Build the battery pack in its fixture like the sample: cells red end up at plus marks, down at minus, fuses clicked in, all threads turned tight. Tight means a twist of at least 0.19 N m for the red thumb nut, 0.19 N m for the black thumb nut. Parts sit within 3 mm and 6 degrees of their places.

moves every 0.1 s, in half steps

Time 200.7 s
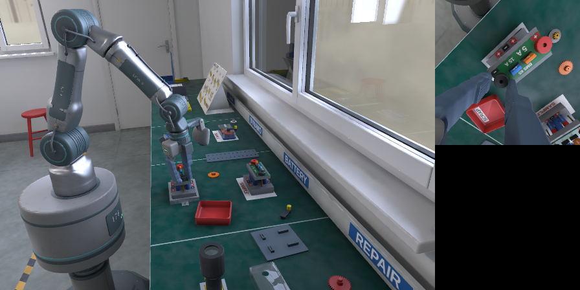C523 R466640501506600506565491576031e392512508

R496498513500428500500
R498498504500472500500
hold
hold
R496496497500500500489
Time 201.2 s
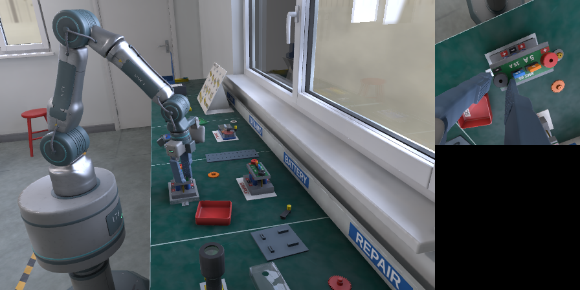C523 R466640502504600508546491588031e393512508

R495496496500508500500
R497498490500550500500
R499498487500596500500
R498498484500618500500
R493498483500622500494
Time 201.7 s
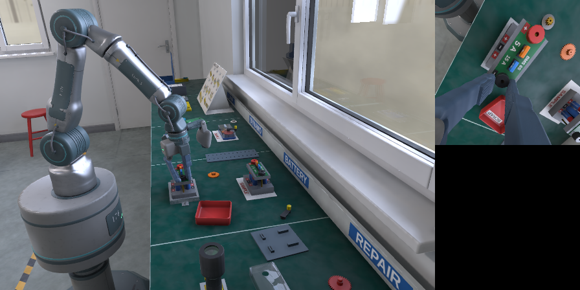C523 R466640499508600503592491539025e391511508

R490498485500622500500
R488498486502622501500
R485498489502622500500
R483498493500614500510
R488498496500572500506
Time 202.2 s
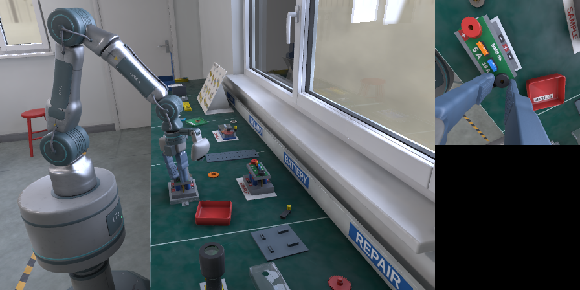C523 R463640496507600495579491440033e389511509

R494498499500528500500
hold
R500498500498490501500
R505498503498450501500
R513498507500406500500
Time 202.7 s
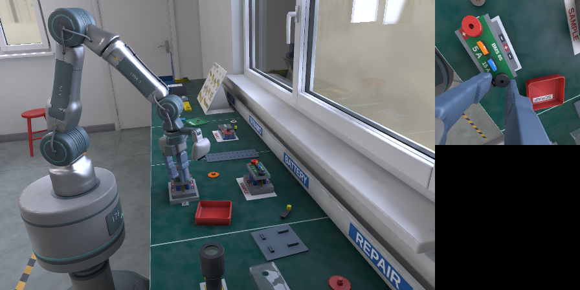C523 R464640496507600496589491456031e389511509

R515498512500382500500
R512498515500378500500
R506498517500378500500
R504496518500378500500
R498498520500378500500
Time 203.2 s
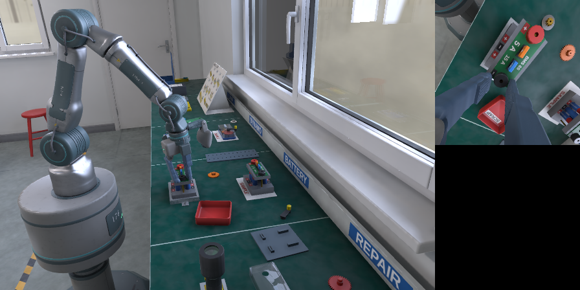C523 R466640499507600504586492551031e392511508

R495498520500386500489
R493498510500426500500
R497498500500480500500
R499498489502546499500
R500498484502594499500
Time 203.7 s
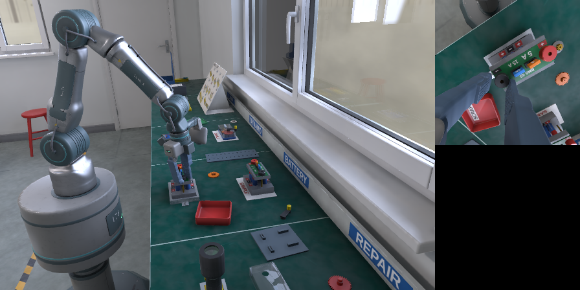C523 R466640501505600507566491574031e393512508

R497496482499616498500
R493498483500620500500
R490498485500622500500
R488498486500622500500
R485498489500622500494
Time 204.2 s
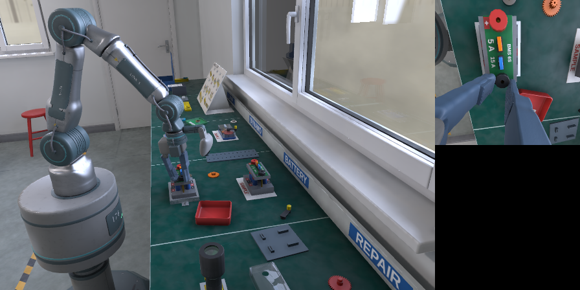C523 R465640497509600499599491485024e390511509

R483498493500614500510
R488498496500574500507
R494498499
R497498500501504502500
R498498501501492502500
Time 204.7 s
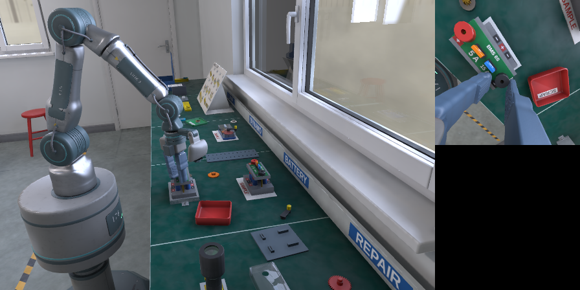C523 R463640495507600495576491436031e389511509

R505498503500450500500
R514498507500404500500
R516496511498382501500
R512498515497378499500
R507496519500378498500
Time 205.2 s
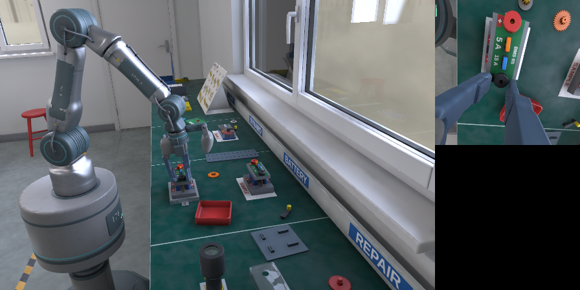C523 R466640498508600501598492520031e391511509

R502498518500378500500
R500498519500378500500
R496498519500386500489
R493498510500428500500
R494498499500480500500
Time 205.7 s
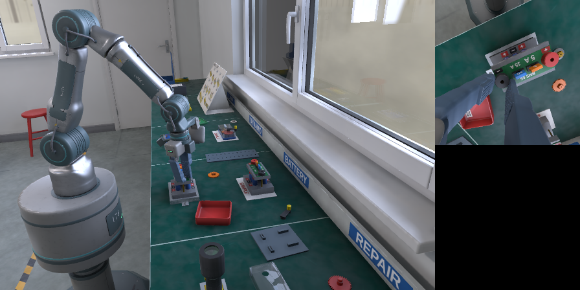C523 R466640502504600507547491588025e393512508

R498498492500544500500
R499498487500594500500
R497498482502618499494
R495498482501622499500
R491498483500622500500
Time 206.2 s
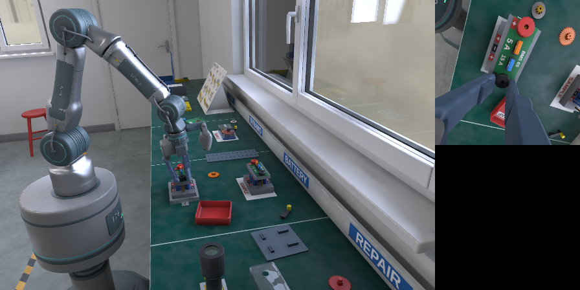C523 R465640498509600502598491519024e391511508

R488498486500622500500
R485498489502622500500
R483498493502614500510
R488496496500574500507
hold
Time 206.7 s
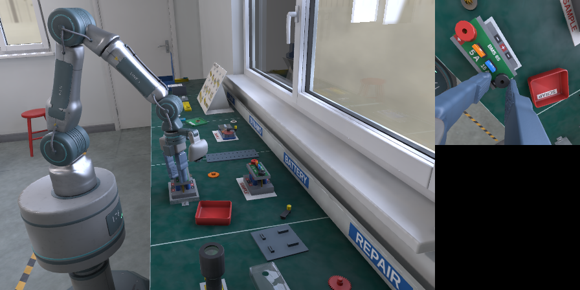C523 R463640496507600494578491438032e389511509

R497498500500504500500
R500498500500492500500
R505498503500450500500
R514498507498404501500
R515498512498382501500
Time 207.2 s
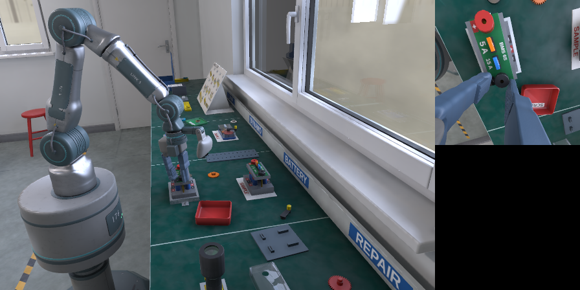C523 R465640496508600497597492476031e390511509

R512498515500378500500
R508496517500378500500
R504496518500378500500
R498498520500378500500
R493500519500386500500
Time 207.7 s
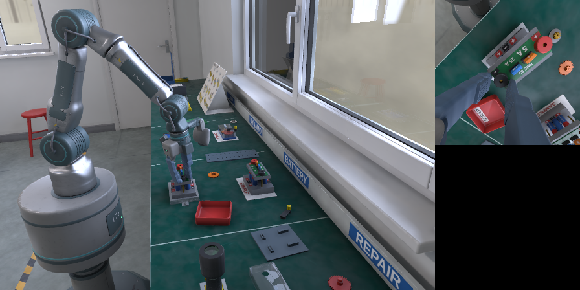C523 R466640500506600506572492569031e392512508

R496498513500428500500
R498498504500472500500
hold
hold
R497498499500500500489
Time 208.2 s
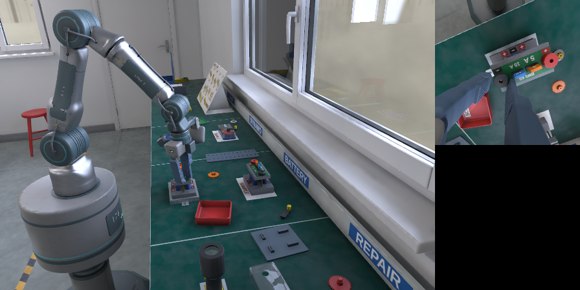C523 R466640502504600507546492588031e393512508

R496498497500508500500
R497498490502550499500
R500496484502596499500
R500496483500618500500
R496496483500622500500
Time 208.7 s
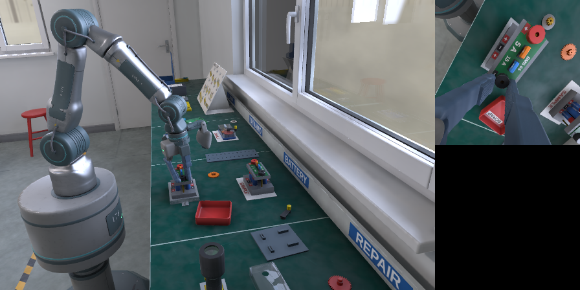C523 R466640499508600504592492539024e392511508

R490496485500622500494
R488496486500622500500
R485496489500622500500
R483496493500614500510
R488496496500572500507
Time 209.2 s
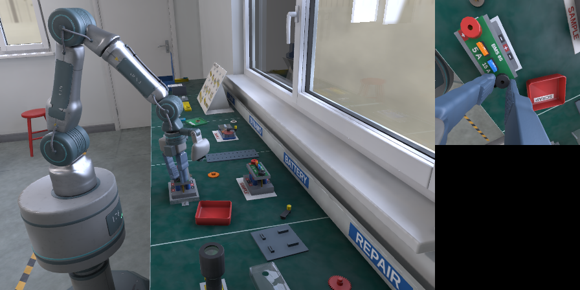C523 R463640496507600494579491440024e389511509

R494496499500528500500
hold
R500498500500492500500
R505498503500450500500
R514498507500404500500
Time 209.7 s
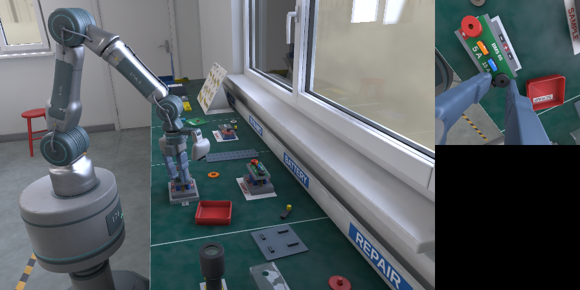C523 R463640496507600495584491447031e389511509

R515498512500382500500
R512498515498378501500
R506498517498378500500
R504498520500378500500
R498498520500378500500
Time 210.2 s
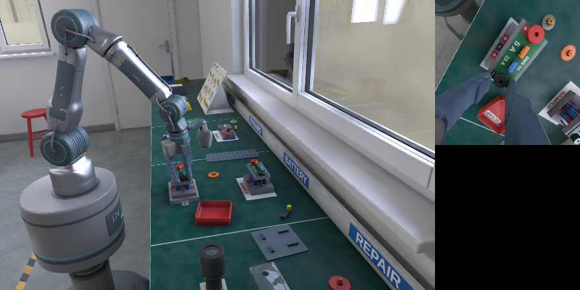C523 R466640500507600505580492560031e392511508

R494498518500386500489
R495498509500426500500
R496498501500480500500
R498496492502546499500
R501496486502596499500
